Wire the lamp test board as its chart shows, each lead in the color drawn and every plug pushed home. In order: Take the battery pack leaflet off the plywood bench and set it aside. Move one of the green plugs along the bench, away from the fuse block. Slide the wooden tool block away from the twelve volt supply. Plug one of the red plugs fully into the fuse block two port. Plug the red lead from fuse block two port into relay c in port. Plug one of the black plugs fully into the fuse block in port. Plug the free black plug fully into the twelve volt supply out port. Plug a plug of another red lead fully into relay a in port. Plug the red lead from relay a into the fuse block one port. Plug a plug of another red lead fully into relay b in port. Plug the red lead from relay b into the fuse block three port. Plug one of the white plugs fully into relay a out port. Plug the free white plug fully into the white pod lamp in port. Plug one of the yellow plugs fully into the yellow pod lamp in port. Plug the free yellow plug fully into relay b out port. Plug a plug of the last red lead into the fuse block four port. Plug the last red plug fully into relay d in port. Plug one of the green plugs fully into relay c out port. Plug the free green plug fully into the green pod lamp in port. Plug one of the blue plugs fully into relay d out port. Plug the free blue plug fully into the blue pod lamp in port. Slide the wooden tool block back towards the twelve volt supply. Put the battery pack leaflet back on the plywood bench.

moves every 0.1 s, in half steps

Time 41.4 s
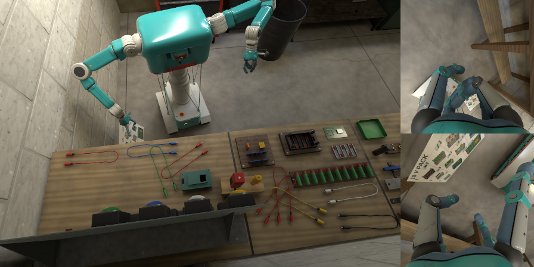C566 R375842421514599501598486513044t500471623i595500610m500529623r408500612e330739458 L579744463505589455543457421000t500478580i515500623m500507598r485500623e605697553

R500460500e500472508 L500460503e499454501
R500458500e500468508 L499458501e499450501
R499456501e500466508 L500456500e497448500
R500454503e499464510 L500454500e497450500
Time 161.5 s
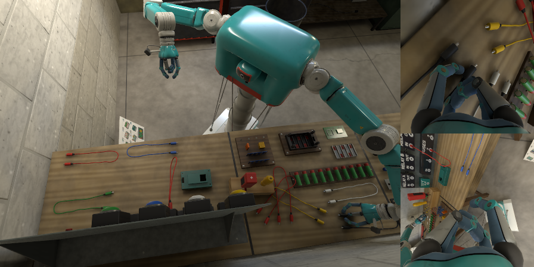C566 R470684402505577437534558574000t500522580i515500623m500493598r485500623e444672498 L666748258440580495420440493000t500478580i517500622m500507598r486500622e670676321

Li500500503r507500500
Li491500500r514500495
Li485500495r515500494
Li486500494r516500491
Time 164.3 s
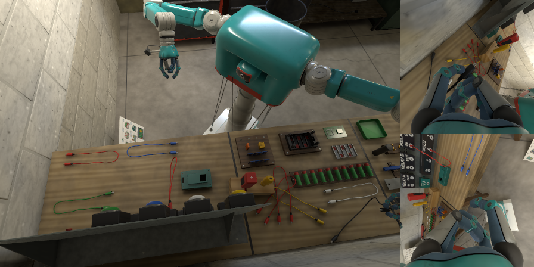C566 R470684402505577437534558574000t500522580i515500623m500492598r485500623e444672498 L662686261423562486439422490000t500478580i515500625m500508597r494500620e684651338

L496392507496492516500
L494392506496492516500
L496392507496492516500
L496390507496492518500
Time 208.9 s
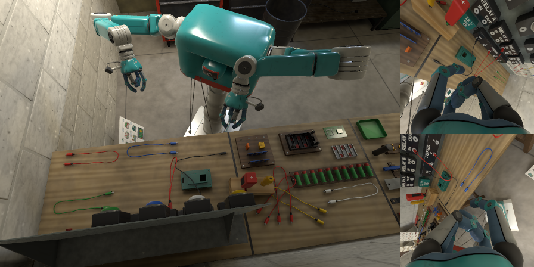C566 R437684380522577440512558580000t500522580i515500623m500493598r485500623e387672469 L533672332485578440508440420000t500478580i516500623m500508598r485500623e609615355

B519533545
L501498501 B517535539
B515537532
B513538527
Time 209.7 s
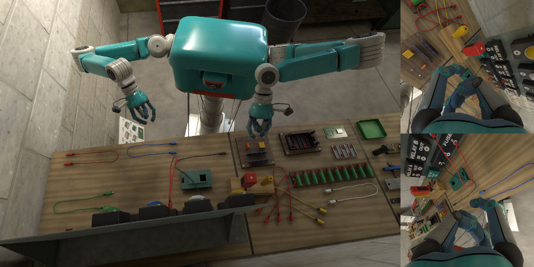C566 R451684345536577448491558581000t500522580i515500623m500493598r485500623e379672415 L555672324500579438528441425000t500478580i516500623m500508598r485500623e625615367

R500496506 L499496504 B500544488
hold
L499496504
hold
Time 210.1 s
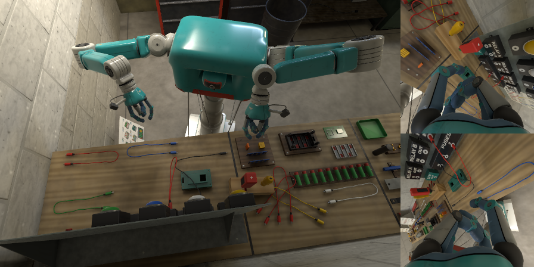C566 R448684348535577447494559581000t500522580i515500623m500493598r485500623e379672419 L552672323499578438526440424000t500478580i516500623m500508598r485500623e623615363

hold
hold
hold
hold
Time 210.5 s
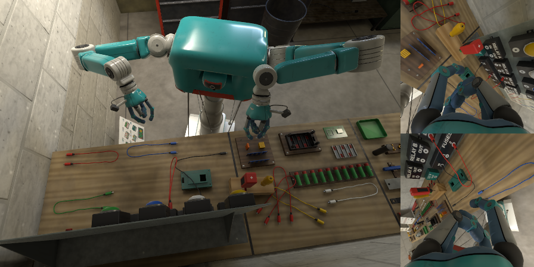C566 R449684346535577447493558581000t500522580i515500623m500493598r485500623e379672417 L553672323499579438526441424000t500478580i516500623m500508598r485500623e623615364

hold
hold
hold
R514506500499492501500 B500500500
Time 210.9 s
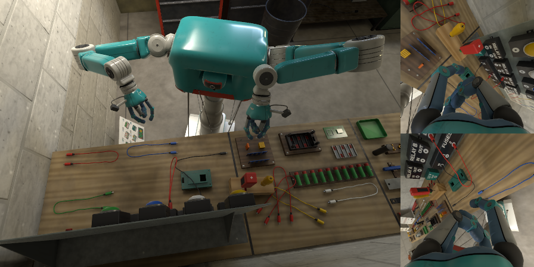C566 R449684346535577447492559581000t500522580i515500623m500493598r485500623e379672417 L553672323499579438527440424000t500478580i516500623m500508598r485500623e623615364

R531516497497484503500
R545528491496474501500
R562536488494468503500 L506498503
R569536495493464504500
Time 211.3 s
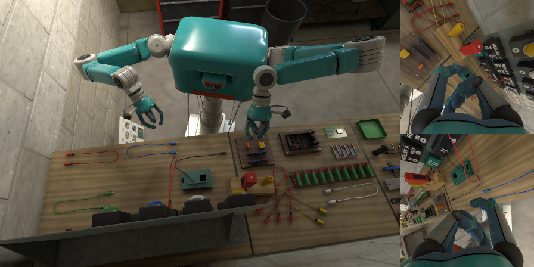C566 R460691344544577453475561576000t500522580i515500623m500492598r485500623e381678409 L553672322499579438526440424000t500478580i516500623m500508598r485500623e623615364

R568538494493464504500 L501496504
R564540489494466503500
R562540488496466504500 L497498497
R565538491496464504500
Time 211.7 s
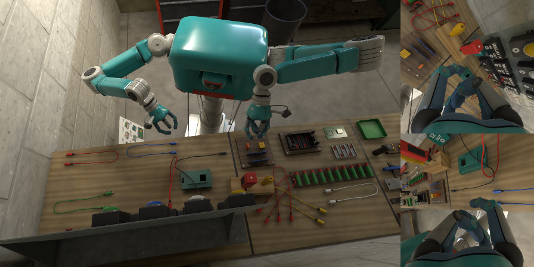C566 R472699342552576461457562566000t500522580i515500623m500493598r485500623e388686398 L553672322499579438526441424000t500478580i516500623m500508598r485500623e624615364

R565538494494464503500
R564538492494466503500
R564538489493466504500 L499498501
R565538488493466504500
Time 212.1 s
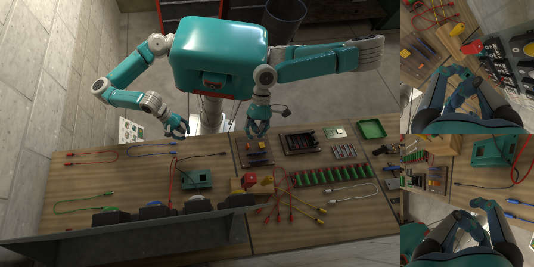C566 R487708340558577473440563549000t500522580i515500623m500493598r485500623e396693388 L553672323499579438526440424000t500478580i516500623m500508598r485500623e623615364

R565538491494464503500
R565538491494464503500
R565538491494466503500
R565538488493466504500
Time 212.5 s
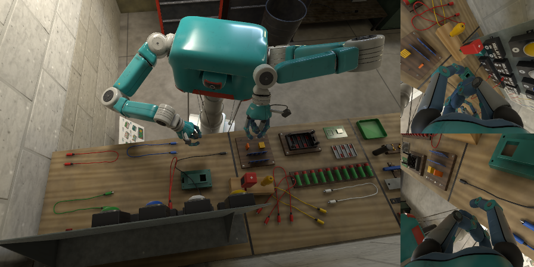C566 R503718338562577487427563527000t500522580i515500623m500493598r485500623e407699379 L553672323499579438527440424000t500478580i516500623m500508598r485500623e623615364

R565538488493464504500
R565538491494464503500
R565540491494466503500
R566544489493466504500
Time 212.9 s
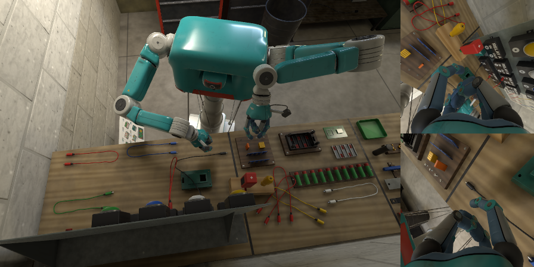C566 R515726336562579499422562506000t500522580i515500623m500493598r485500623e421702371 L553672323499579438527440424000t500478580i516500623m500508598r485500623e623615364

R562546488493468504500
R548554488497478503500
R532558487499490501500
R518548490
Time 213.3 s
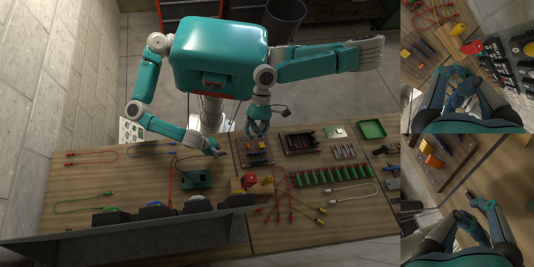C566 R526739333560580507420560491000t500522580i515500623m500492598r485500623e433705367 L553672323499579438527440424000t500478580i516500623m500508598r485500623e623615364

R508532494
R504514499
R503504500
R500500500
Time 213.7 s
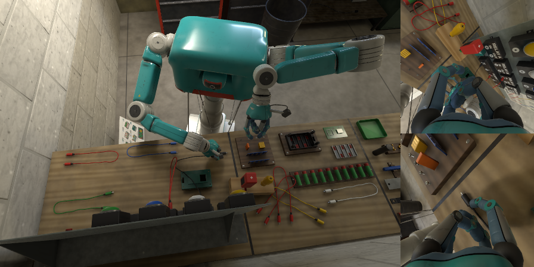C566 R527743332560580507420560491000t500522580i515500623m500493598r485500623e435707368 L553672323499579438526440424000t500478580i516500623m500508598r485500623e623615364

hold
hold
R500496503
hold
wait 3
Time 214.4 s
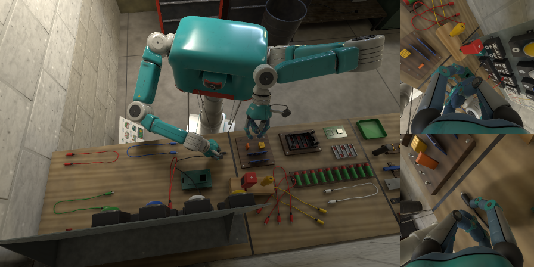C566 R527743332560580507420560491000t500522580i515500623m500493598r485500623e435707368 L553672323499579438527440424000t500478580i516500623m500508598r485500623e623615364

R501498501
R503502503
R506504503500498500500
R506506503
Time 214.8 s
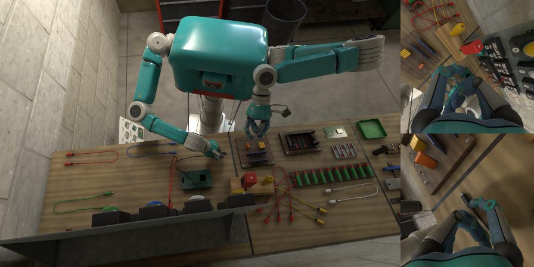C566 R528744332560580507421560491000t500522580i515500623m500493598r485500623e435708368 L553672323499579438527440424000t500478580i516500623m500508598r485500623e623615364

R507506501
R506506503
R506506503499498499500
R506506503
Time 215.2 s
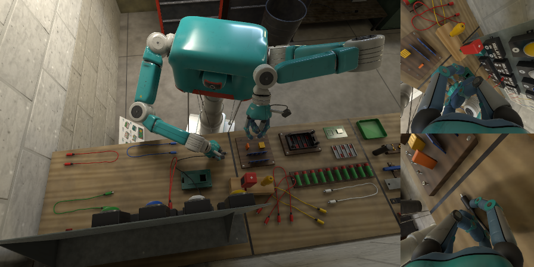C566 R529746332560580507421560490000t500522580i515500623m500492598r485500623e436709368 L553672323499579438527440424000t500478580i516500623m500508598r485500623e623615364

R507506501
R504506501
R504506501
R501508501
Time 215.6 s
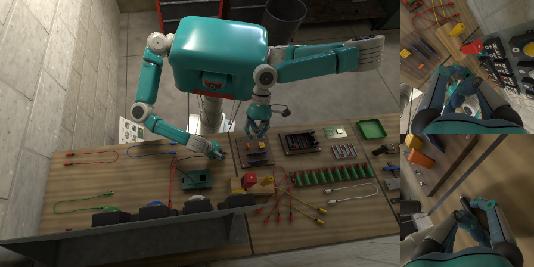C566 R530748332560580507421560490000t500522580i515500623m500493598r485500623e437709368 L553672323499579438527440424000t500478580i516500623m500508598r485500623e623615364

R501508501
R500508503
R499498501
Ri500500501r499500501
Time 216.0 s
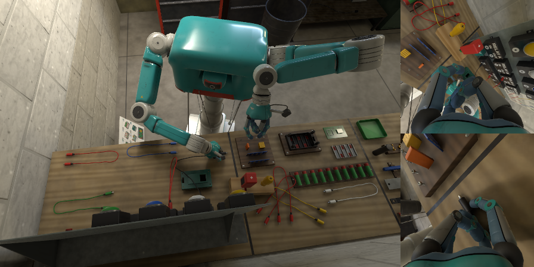C566 R530748332560580507421560490000t500522580i515500623m500493598r486500623e437710369 L553672323499579438527440424000t500478580i516500623m500508598r485500623e623615364

R501498501i499500501r498500501
Rr498500501
hold
Ri501500500
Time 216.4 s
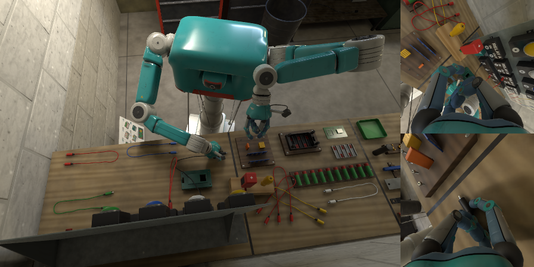C566 R530748332560580507421560490000t500522580i514500623m500493598r485500623e437710368 L553672323499579438527440424000t500478580i516500623m500508598r485500623e623615364

Ri496500500r504500501
Ri483500492r515500494
Ri484500492
Ri487500493
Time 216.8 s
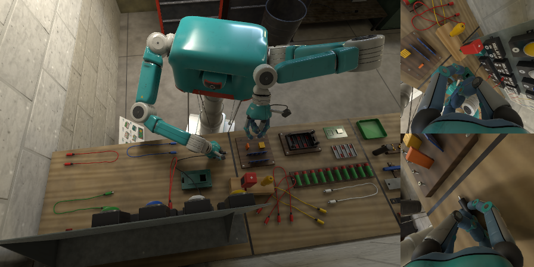C566 R530748333560580507421560490000t500522580i510500622m500493598r488500623e437710369 L553672323499579438527440424000t500478580i516500623m500508598r485500623e623615364

hold
hold
Rr512501494
Rr511501494
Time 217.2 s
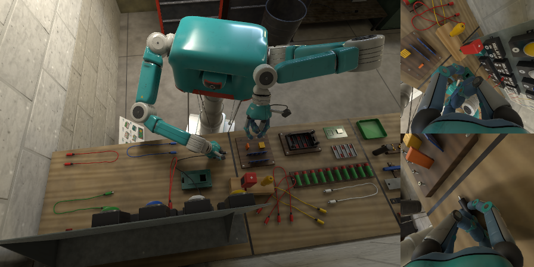C566 R530748333560580507421561490000t500522580i510500622m500493598r488500623e437710369 L553672323499579438527440424000t500478580i516500623m500508598r485500623e623615364

Rr511501494
hold
hold
hold
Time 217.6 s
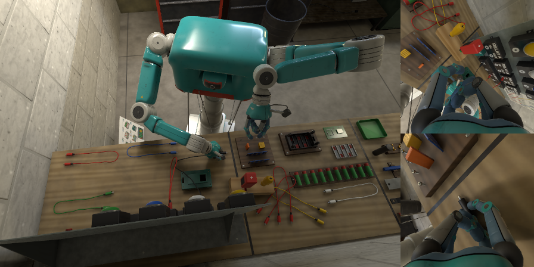C566 R530748333560580507421561490000t500522580i510500622m500493598r488500623e437710369 L553672323499579438527440424000t500478580i516500623m500508598r485500623e623615364

R500476500501504501500
R500454500503510500500
R499442496507520499500
R498446490510528498500
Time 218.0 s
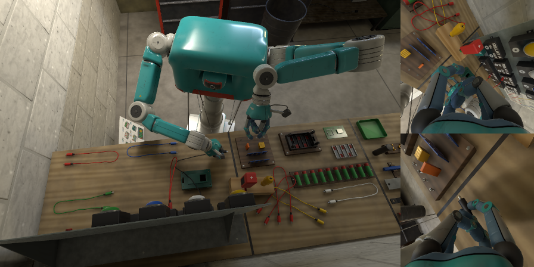C566 R530740332561579504421561501000t500522580i510500622m500493598r488500623e436707367 L553672323499579438526440424000t500478580i516500623m500508598r485500623e623615364

R498456484510532498500
R498468482511534497500
R497478480511534497500
R496478479511536497500
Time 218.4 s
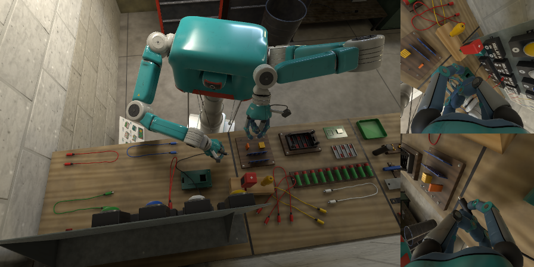C566 R529734327562578495425561526000t500522580i510500622m500493598r488500623e435704366 L553672323499579438526440424000t500478580i516500623m500508598r485500623e623615364

R498478479510536496500
R498478479510534496500
R498480479511534497500
R497482477510536496500
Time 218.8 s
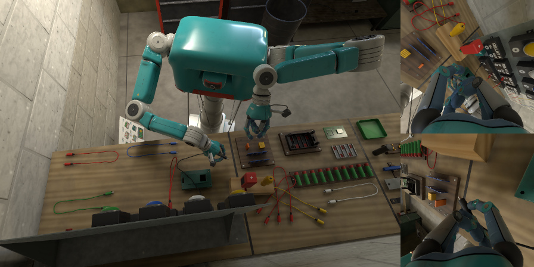C566 R529730322562577486436560549000t500522580i510500622m500493598r488500623e434703366 L553672323499579438526440424000t500478580i516500623m500508598r485500623e623615364

R498486476510536493500
R500492472508534491500
R501496470507532493500
R501500470507532493500
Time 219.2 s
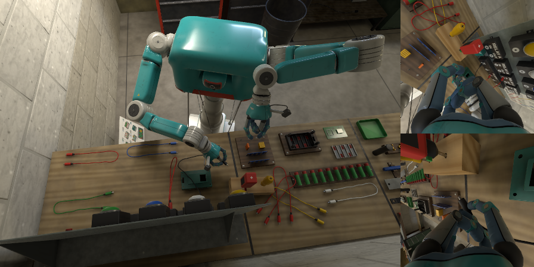C566 R528729315561575475454559566000t500522580i510500622m500492598r488500623e435704366 L553672323499579438526440424000t500478580i516500623m500508598r485500623e623615364

R501500470506532491500
R501500470504532490500
R502500472506532491500
R502500472507532490500
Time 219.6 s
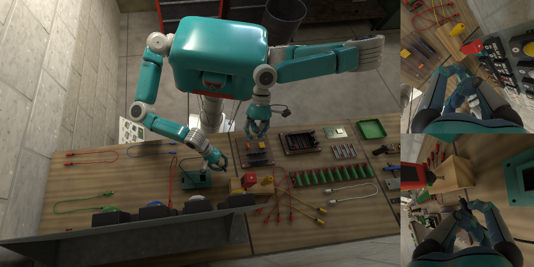C566 R529729308559573464476558578000t500522580i510500622m500493598r488500623e438706366 L553672323499579438526440424000t500478580i516500623m500508598r485500623e623615364

R501500470506532491500
R501500470506532491500
R501498470506532491500
R504502467504532490500
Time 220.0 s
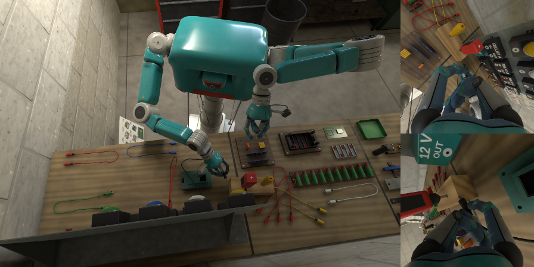C566 R529730301554571454499555583000t500522580i510500622m500493598r488500623e441707366 L553672323499579438526440424000t500478580i516500623m500508598r485500623e623615364

R511510457504530490500
R519518443503528491500
R520518433501520496500
R518512436500512497500
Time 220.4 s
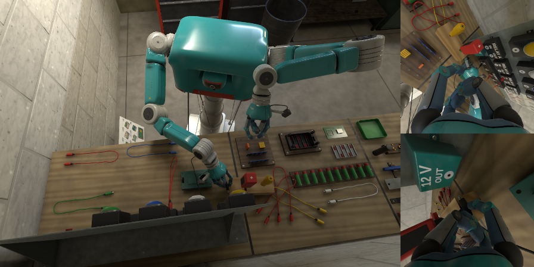C566 R532734288549569446517553583000t500522580i510500622m500493598r488500623e451707365 L553672323499579438527440424000t500478580i516500623m500508598r485500623e623615364

R512504450
R507500470
R507498484
R504496493
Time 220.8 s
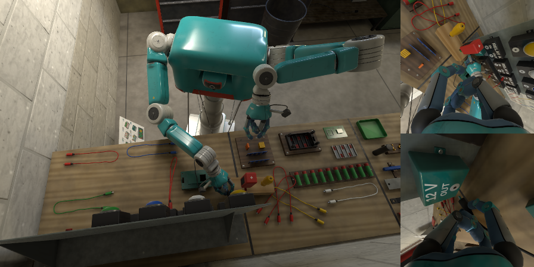C566 R533735282548569446518553583000t500522580i511500623m500493598r489500622e458704363 L553672323499579438526440424000t500478580i516500623m500508598r485500623e623615364

R504496499
hold
hold
hold
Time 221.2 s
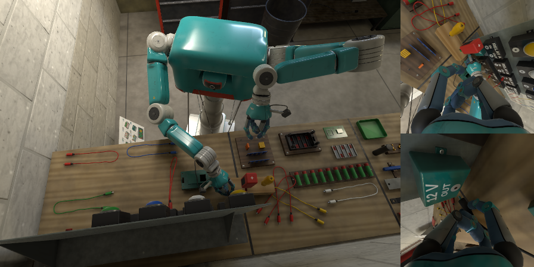C566 R533735281548569446518553583000t500522580i511500623m500493598r489500623e458704363 L553672323499579438526440424000t500478580i516500623m500508598r485500623e623615364

hold
hold
hold
hold
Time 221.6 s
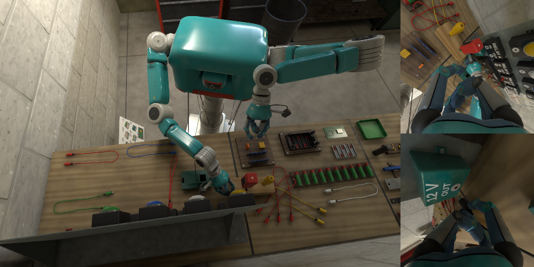C566 R533735282548569446518553583000t500522580i511500623m500493598r489500623e458704363 L553672323499579438526440424000t500478580i516500623m500508598r485500623e623615364

Rr517500489
Rr518500489
hold
Rr516500490
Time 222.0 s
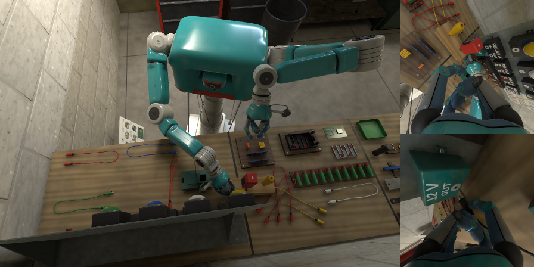C566 R534735282548569446518553583000t500522580i511500623m500493598r490500622e458704363 L553672323499579438526440424000t500478580i516500623m500508598r485500623e623615364

Ri486500492
Rr515500491
Ri485500492
hold
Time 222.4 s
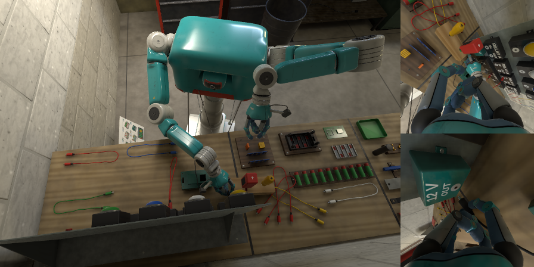C566 R533735282548569446518553583000t500522580i512500623m500493598r490500622e458704363 L553672323499579438526440424000t500478580i516500623m500508598r485500623e623615364

hold
hold
R497496497503502500500
R497496494506502500500
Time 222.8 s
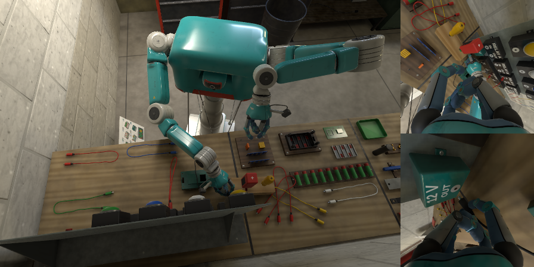C566 R533735281548569446519552583000t500522580i512500623m500493598r490500622e458703363 L553672323499579438526440424000t500478580i516500623m500508598r485500623e623615364

R498496490506504500500
R498496490504504501500
R497496492504504501500
R497496492504504501500
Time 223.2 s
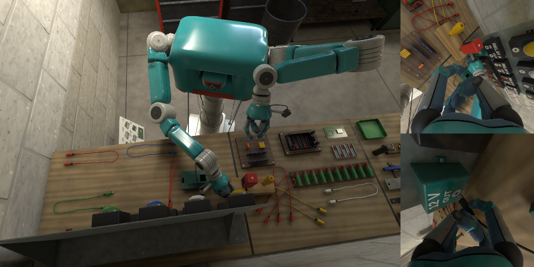C566 R532734279546572448521549585000t500522580i512500623m500492598r490500622e461701362 L553672323499579438526440424000t500478580i516500623m500508598r485500623e623615364

R500496492
R501496493
hold
R499496499
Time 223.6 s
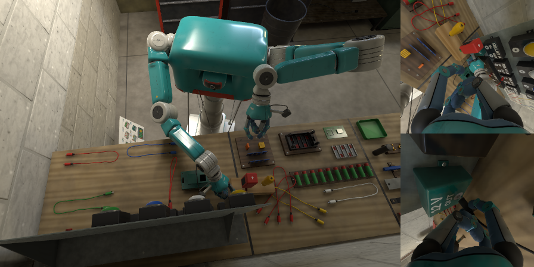C566 R533734277545572448521548585000t500522580i512500623m500493598r490500622e463699362 L553672323499579438526440424000t500478580i516500623m500508598r485500623e623615364

hold
hold
R500496500
R501496499
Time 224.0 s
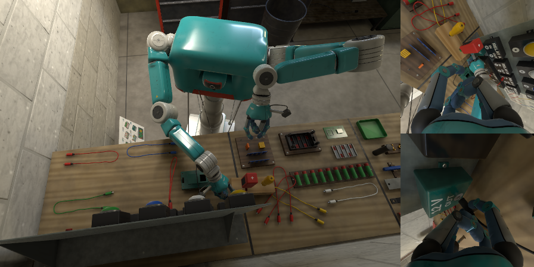C566 R532734277545572448521548585000t500522580i512500623m500493598r490500622e463699362 L553672323499579438526440424000t500478580i516500623m500508598r485500623e623615364

R501496499
hold
hold
R500498500
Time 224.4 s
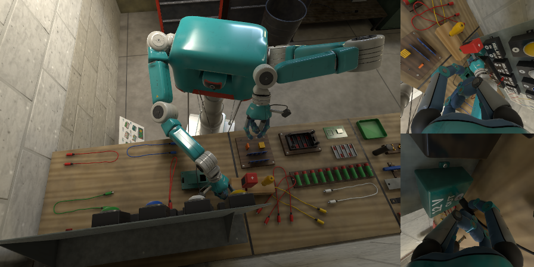C566 R532734277545572448521548585000t500522580i512500623m500493598r490500622e464699362 L553672323499579438526440424000t500478580i516500623m500508598r485500623e623615364

hold
R500500497500500497500
R499500493500500492500
R499500493503500483500
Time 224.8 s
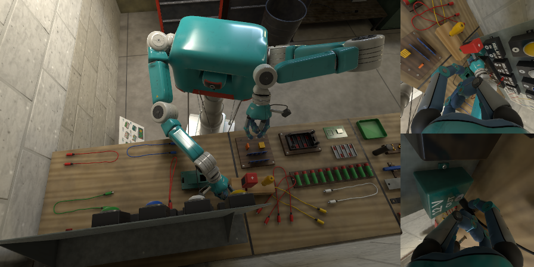C566 R533734276548571448522547585000t500522580i512500623m500493598r490500621e464699362 L553672323499578438526440424000t500478580i516500623m500508598r485500623e623615364

R497502494503500475500
R496504493504500467500
R496502493502502469500
R499498493500502492500
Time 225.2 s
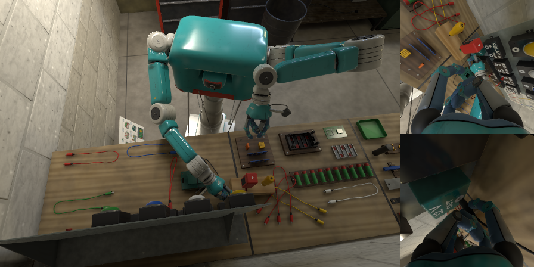C566 R532735276562561450532539586000t500522580i512500623m500492598r491500621e461704364 L553672323499578438526440424000t500478580i516500623m500508598r485500623e623615364

R503496494497500520500
R503494494495500534500
R503494494493500535500
R503494494496502524500
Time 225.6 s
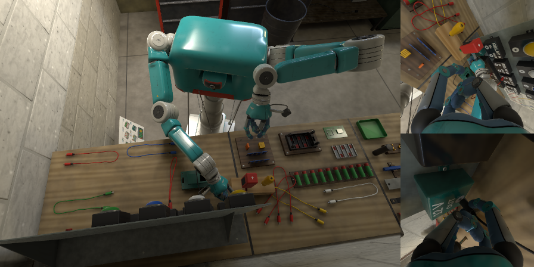C566 R533734276547571448522547585000t500522580i513500624m500493598r492500620e464699362 L553672323499578438526440424000t500478580i516500623m500508598r485500623e623615364

hold
R500498494
hold
Ri502500500m500491494r499500498
